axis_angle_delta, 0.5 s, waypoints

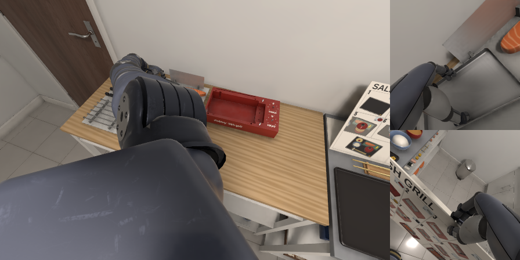R 416 -376 384, -16 14 -98, 73 -65 -21, 0, tips 15 39 124, 22 53 125, 4 50 126, -12 47 121, -27 50 109. L 102 858 28, 0 0 -100, -73 -68 0, 80, tips 16 -6 125, 24 -101 125, 7 -100 126, -10 -40 66, -21 -39 60. Base. Head 73 56. Camera 71 66 695, 17 53 -83, 95 -30 0

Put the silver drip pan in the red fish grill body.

right position: 0.1 0.2 0.1; rotation: -0.86 0.50 -0.02 0.1; thumb: 0.0 1.4 -0.5; index: -0.1 -0.7 -0.3; middle: 0.0 -0.5 -0.2; ring: 0.1 -0.1 0.0; little: 0.0 0.0 0.0
left position: 0.0 -0.1 3.3; rotation: -0.99 -0.04 0.16 0.3; gripper: 9.6; thumb: 0.2 3.7 -1.2; index: 0.0 -1.4 -0.6; middle: -0.2 -2.9 -0.9; ring: 0.0 0.0 0.0; little: 0.0 0.0 0.0
head: -0.1 0.0
